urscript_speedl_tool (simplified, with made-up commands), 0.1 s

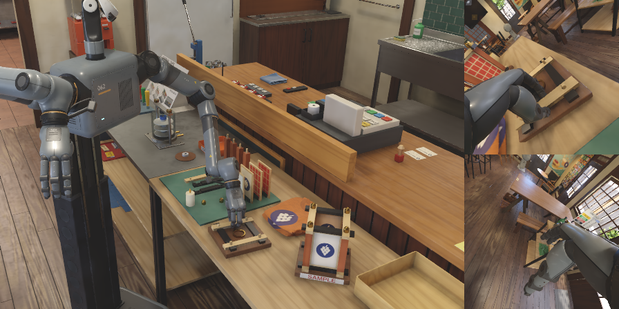R -395 594 1034, 0 100 0, 17 0 -99, 96, tips 17 -13 122, 29 106 123, 6 107 125, -18 107 121. L 23 1104 1611, -2 100 -1, -35 0 94, 20, tips 17 -28 124, 25 -65 124, 6 -64 124, -14 -43 56. Base. Camera 1149, 1 45 89, 100 -2 0

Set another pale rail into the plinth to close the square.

right: speedl(in_tool([0.000, 0.000, 0.000, 0.00, 0.00, 0.00]), a=5)
right: rq_move(0)
right: set_thumb([0.000, 0.000, 0.000])
right: set_index([0.000, 0.000, 0.000])
right: set_middle([0.000, 0.000, 0.000])
right: set_ring([0.000, 0.000, 0.000])
left: speedl(in_tool([0.004, -0.001, -0.017, 0.00, 0.00, 0.00]), a=5)
left: rq_move(242)
left: set_thumb([0.000, 0.000, 0.000])
left: set_index([0.000, 0.000, 0.000])
left: set_middle([0.000, 0.000, 0.000])
left: set_ring([0.000, 0.000, 0.000])
set_base([0.000, 0.000, 0.00])
